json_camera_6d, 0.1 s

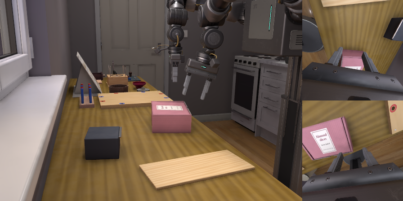R 113 -107 1366, 0 97 23, -1 -23 97, 60. L 158 -24 1045, -26 94 23, -97 -25 -7, 60. Camera 1206, 0 -97 -23
{"right": {"position": [0.113, -0.107, 1.366], "rotation": [-1.000, 0.002, -0.009, -0.009, -0.235, 0.972], "gripper": 0.060}, "left": {"position": [0.158, -0.024, 1.045], "rotation": [0.005, 0.240, -0.971, -0.965, -0.252, -0.068], "gripper": 0.060}}

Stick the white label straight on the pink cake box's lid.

{"done": true}
